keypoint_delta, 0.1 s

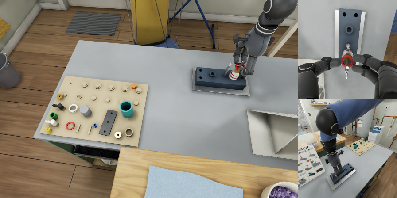R 367 578 470, 0 100 -1, 14 1 99, 27, tips 0 -27 159, 15 22 160, -15 23 160. Base. Camera 704, -2 88 48, 100 2 0

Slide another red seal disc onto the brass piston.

R501509502500499512496499483t500505498i500496499m500497499 B500500500
